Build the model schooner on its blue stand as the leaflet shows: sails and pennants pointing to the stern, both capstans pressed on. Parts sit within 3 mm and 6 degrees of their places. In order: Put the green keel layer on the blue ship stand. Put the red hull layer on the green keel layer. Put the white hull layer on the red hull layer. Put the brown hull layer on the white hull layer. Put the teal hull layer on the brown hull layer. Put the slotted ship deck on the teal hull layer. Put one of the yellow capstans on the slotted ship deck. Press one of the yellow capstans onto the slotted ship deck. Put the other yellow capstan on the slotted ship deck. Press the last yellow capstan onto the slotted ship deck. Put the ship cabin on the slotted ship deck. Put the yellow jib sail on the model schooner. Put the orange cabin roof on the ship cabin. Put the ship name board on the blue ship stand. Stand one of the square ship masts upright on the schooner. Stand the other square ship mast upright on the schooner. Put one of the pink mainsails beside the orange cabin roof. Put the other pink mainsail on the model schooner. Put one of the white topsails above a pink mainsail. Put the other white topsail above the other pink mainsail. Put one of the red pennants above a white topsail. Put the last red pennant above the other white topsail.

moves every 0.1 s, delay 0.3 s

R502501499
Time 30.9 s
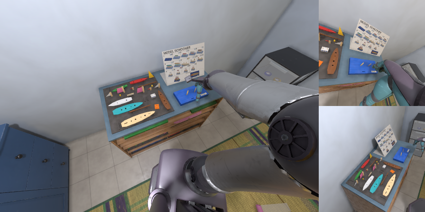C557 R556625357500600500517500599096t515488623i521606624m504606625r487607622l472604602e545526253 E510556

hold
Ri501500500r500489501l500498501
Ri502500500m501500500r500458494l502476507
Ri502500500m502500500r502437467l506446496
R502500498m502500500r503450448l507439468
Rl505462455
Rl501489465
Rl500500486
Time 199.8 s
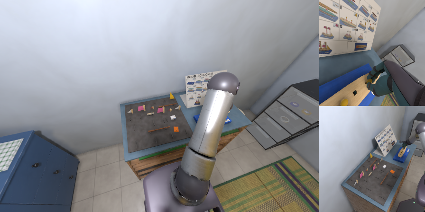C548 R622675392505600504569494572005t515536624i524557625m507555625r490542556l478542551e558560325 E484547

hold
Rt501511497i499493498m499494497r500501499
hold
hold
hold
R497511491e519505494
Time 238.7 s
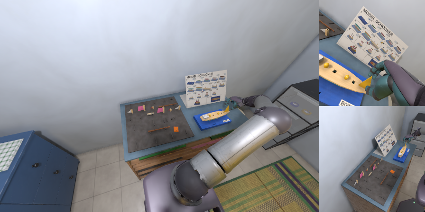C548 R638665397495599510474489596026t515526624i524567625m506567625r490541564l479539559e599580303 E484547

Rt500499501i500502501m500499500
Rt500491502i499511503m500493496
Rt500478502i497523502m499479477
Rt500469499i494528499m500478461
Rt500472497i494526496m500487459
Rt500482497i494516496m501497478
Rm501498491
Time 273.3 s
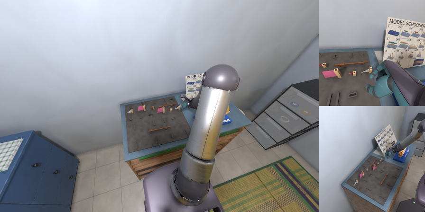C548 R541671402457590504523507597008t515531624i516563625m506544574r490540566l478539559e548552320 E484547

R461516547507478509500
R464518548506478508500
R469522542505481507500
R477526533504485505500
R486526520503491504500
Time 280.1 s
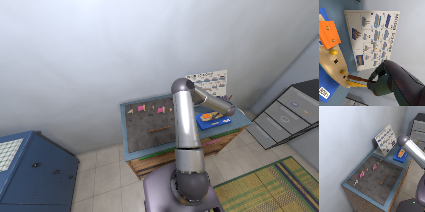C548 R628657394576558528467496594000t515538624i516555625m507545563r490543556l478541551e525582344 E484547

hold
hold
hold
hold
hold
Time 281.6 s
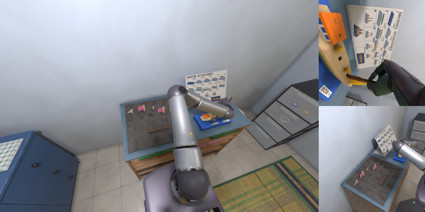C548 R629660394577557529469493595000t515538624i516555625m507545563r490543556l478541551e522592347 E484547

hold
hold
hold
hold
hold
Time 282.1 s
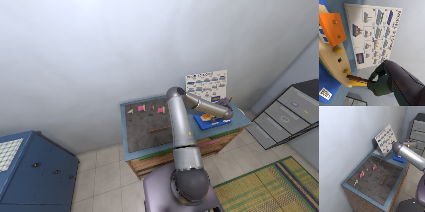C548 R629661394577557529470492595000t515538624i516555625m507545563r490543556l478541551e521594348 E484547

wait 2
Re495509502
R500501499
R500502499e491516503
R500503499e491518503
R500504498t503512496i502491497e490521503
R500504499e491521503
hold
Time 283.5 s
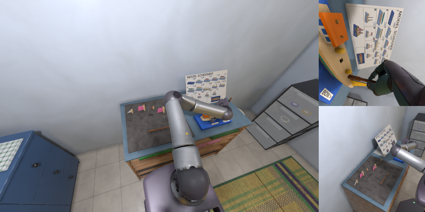C548 R629662395577557529470492595000t516538624i517555625m507545563r490543556l478541551e518601349 E484547

R500504498t502510496i501489496e495510501
R500507498e495517502
R500510498e492521502
R500511498e494523502
R500511498e493519501
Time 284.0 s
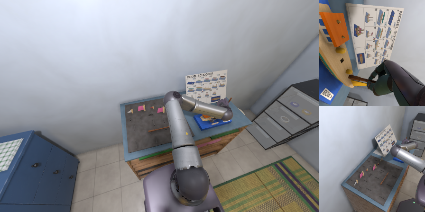C548 R629663394577557529470492595000t516538624i517555625m507545563r490543556l478541551e518602349 E484547

R500509498
R500507499499501500500
hold
hold
hold
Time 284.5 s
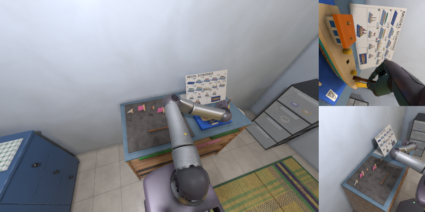C548 R629666394577557529470492595000t516538623i516555625m507545563r490543556l478541551e517609350 E484547

hold
R500500498t501505498i501495498
Rt500501500i500499500
R500498498t500498500i500502500
R499496498t500496500i499504500
R493489496t500494500i499507500m500500502r500499502l500499501
R484484493t500494501m500498506r500497503l501497503
R467483489499499505500t499497501m500499504r500498506l501498505
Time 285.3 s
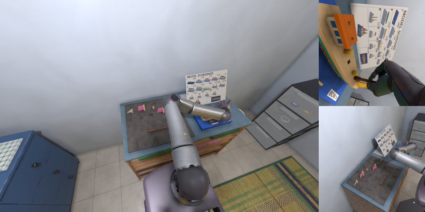C548 R629666394577557528471493595000t516536624i516557625m507545563r490543556l478541551e517608350 E484547

R452488486497499511500m500499507r500499504l501499503
R441495484496499518500l500500502
R435502483494500522500m500500505r500500502l500500502
R433506483493500524500
R432508483493499525500m500500502r500500502
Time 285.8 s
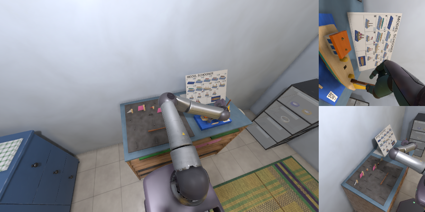C548 R618661391573562528470492595008t515531625i515564626m507544570r490541561l479539555e508599346 E484547

R432509483493499525500r500500502l501500502
R433510483493499525500r500500502
R433510484493499525500r500500502
R433510484493499525500l500500501
R433510484493499525500
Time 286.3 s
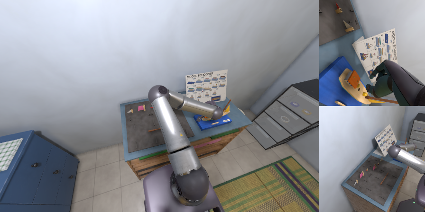C548 R594664385552582523472491596008t515531625i515564626m507543574r490540564l478539558e500584339 E484547

R433511484493499525500
R433511484492499525500
R434511483492500525500e493484487
R434511484493499525500e494488490
R434511483493500525500e495492492
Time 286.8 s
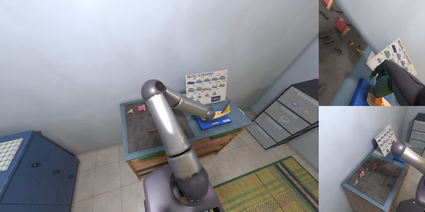C548 R563669379519597514474491596008t515531625i515564626m507543574r490540566l479539559e495569328 E484547

R433512484493499525500e496495494
R433512484493499525500e497498496
R434512484493499525500e497501499
R434512484493499525500
R434513483493499525500
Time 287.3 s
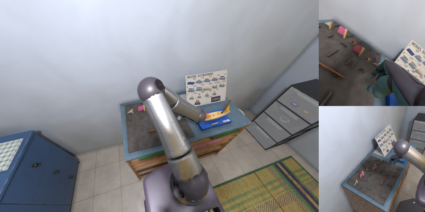C548 R538673373489599505476492597008t515531625i515564626m507543574r490540566l479539559e493565324 E484547

R435514483493499524500
R444518486494500521500
R456522489496500517500
R472523493497500511500
R486522495
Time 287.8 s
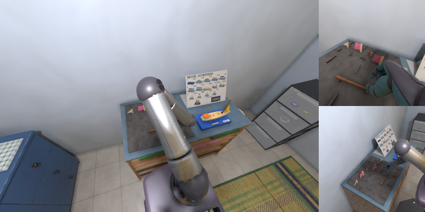C548 R508678366454589495478494597008t515531625i515564626m507543574r490540566l479539559e493565324 E484547

R496516497e495521512
R499511498
R501507499
R501505499
hold
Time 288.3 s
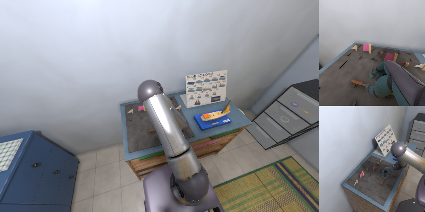C548 R498686364444582492478495598008t515531625i515564626m507543574r490540566l479539559e492572329 E484547

hold
hold
hold
hold
hold
R502501499
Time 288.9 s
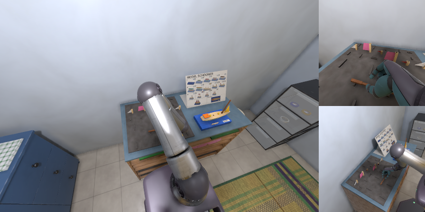C548 R498687364444582492478495597008t515531625i515564626m507543574r490540566l479539559e491574330 E484547

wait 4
R502507500500500501500
R503514501
R503519501
R502520500
R502517500
R501513499
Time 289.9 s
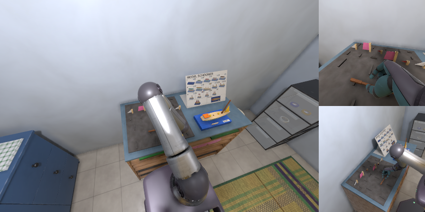C548 R499690364443582492478495597008t515531625i515564626m507543574r490540566l479539559e492577332 E484547

R501508499
hold
hold
hold
Rt500506500i500494500
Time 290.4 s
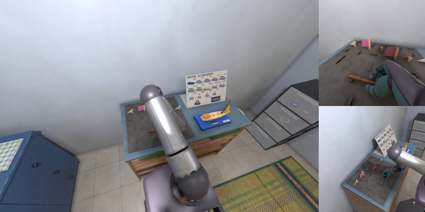C548 R499695364443582492478495597008t515531625i515564626m507543574r490540566l479539559e493582335 E484547

hold
Rt500506500i500494500
Rt500505500i501494500
Rt500505500i501494500
Rt500502499i500496499
R501501499t501506497i501493497m500500499r500500499l500500499
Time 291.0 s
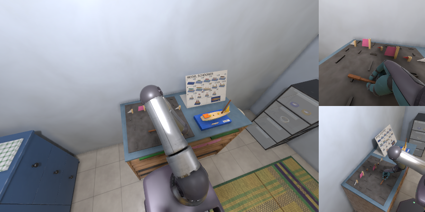C548 R499695364443582492478495597000t515537625i516558626m507543574r490540566l479539559e493582335 E484547

Rt501511496i502489495m500500497r500500497l501500498
R501500499t502516494i502490495l501501497
R501493499m500500497r500500497
R501486499i502487495m500500497r500500497l501500497
R501482499t501513496i502485495m500500497l500500498
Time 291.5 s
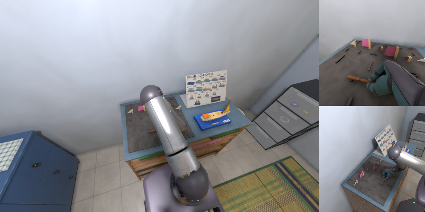C548 R499695364443582492478495597000t515537625i516554626m507544572r490541564l479539558e493582335 E484547

R501483498m500500497r500500497l500500498
R501488499m500500497l500500498
Rt502514496m500500497r500501497l500501498
hold
Rm500500497l500501498
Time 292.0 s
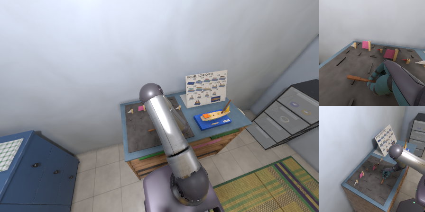C548 R499690364443582492478495597000t514538624i516555626m507544567r490540560l479539554e493576332 E484547

Rm500501498r499501498
hold
R501499499
R501494499t503514495m500501499r500501499l500501499
R501487499
R500478498
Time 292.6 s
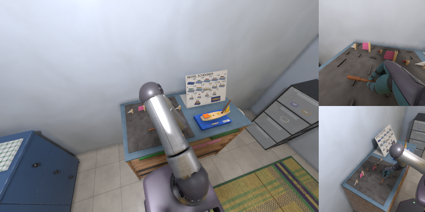C548 R499689364443582492478495597000t514539625i516555626m507545563r490542556l478541551e493575332 E484547

R500471498e498478483
R501471498
R501475499
R501484499
hold
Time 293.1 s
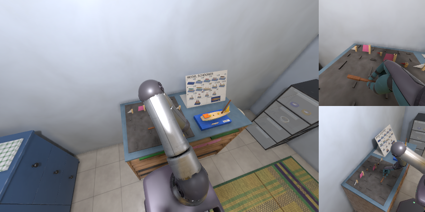C548 R499682364443582492478495598000t515539625i516555626m507546563r490543555l478542550e493568326 E484547

hold
hold
hold
R506491500
R512481501501500499500
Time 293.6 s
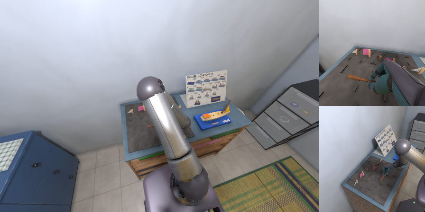C548 R499676364443582492478495597000t515539625i516555626m507546562r490543555l478542550e493564323 E484547

R519474502502500494500
R522473502504500487500
R521477503505500481500
R519482502506500478500e483483466
R518487502507499476500
R517489502507499476500
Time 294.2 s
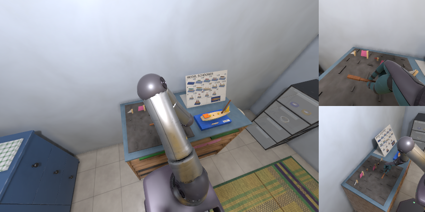C548 R504669365449586494478494597000t515539625i516555626m507546562r490543555l478542550e494555315 E484547

R517490503507499475500
R517490503507500475500
R516491503507500475500
R516491502507500476500
R517492502507499476500
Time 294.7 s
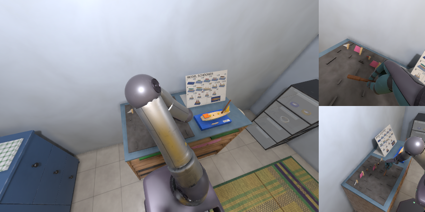C548 R512664367479598502475493597000t515539625i516555626m507546562r490543555l478542550e488549301 E484547

R517492502507499476500
R517492502507499475500
R517492502507500475500
R517492502507500475500
R517493502507500475500
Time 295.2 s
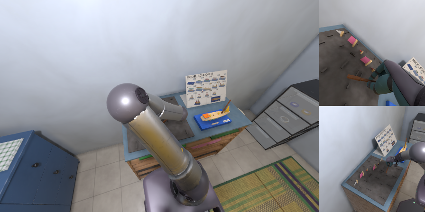C548 R520661369512599511472493596000t515539625i516555626m507546562r490543555l478542550e479551290 E484547

R517493502507499475500
R518493502507499475500
R518493502507499476500
R518494503507500476500
R518494503507500476500
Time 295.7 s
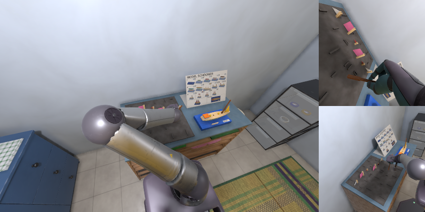C548 R527657371544588520469494595000t515539625i516555626m507546562r490543555l478542550e462565282 E484547

R517494503507500477500
R515495502506499480500
R512497501505499484500
R508498500
hold
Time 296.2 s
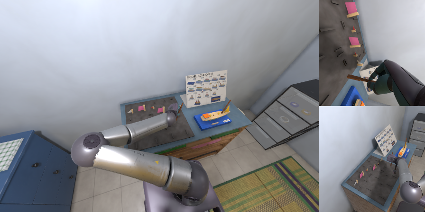C548 R535654373569567527467496594000t515539625i516555626m507546562r490543555l478542550e447591276 E484547

R503500499501500498500
hold
hold
hold
R511498501
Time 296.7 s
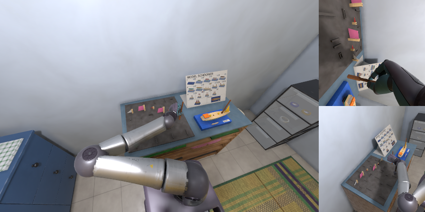C548 R537652373576558530466496594000t515539625i516555626m507546562r490543555l478542550e445601275 E484547

R522495504
R539491507
R552488510e515504564
R562488512e523504576
R567489513e532501581
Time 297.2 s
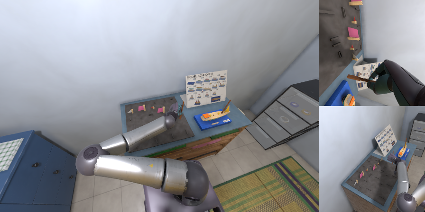C548 R541651374576557530466496594000t515539625i516555626m507546562r490543555l478542550e446602281 E484547

R569492513e541505582
R570494513
R571498513
R571502513
R571506513
